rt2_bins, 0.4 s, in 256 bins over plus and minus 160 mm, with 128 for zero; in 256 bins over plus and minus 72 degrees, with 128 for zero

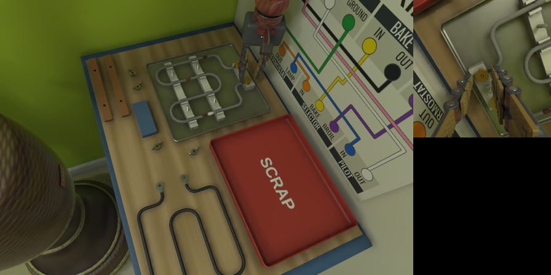R 776 120 82, 1 -1 -100, -95 32 -1, 30. Camera 473 -305 651, 19 41 -89, 95 -30 7

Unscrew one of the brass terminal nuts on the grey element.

0 128 129 115 129 128 128 231
